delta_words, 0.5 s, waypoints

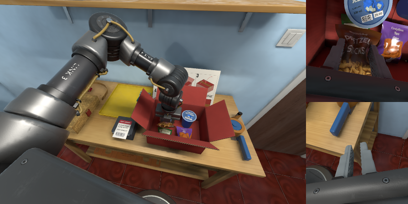R 603 511 99, -22 62 75, 96 0 28, 14. L 73 506 348, 3 99 13, 97 1 -23, 43. Base. Head 20 46. Camera 654, 0 72 70, 100 0 0

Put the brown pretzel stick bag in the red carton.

R right 0 L left 1 down 81 near 4 tipright 1 open 37 B500500500 E499499
